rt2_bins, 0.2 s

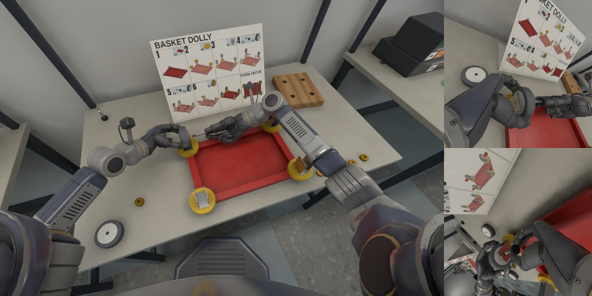R 500 47 85, -32 95 -1, 25 7 -97, 18, tips 15 29 124, 24 63 125, 6 62 125, -10 43 56, -22 41 51. L 472 136 89, 20 -88 -43, -91 -33 26, 68, tips 15 -3 124, 24 -87 125, 6 -86 126, -10 -42 56, -22 -42 51. Base. Head 0 57. Camera 103 1 599, 54 0 -84, 0 -100 0

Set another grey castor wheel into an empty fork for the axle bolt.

0 128 128 128 128 128 128 247 128 128 128 128 128 128 128 128 128 128 128 128 128 128 128 128 128 126 128 128 128 112 128 128 128 128 128 128 128 128 128 128 128 128 128 128 128 128 128 128 128 128
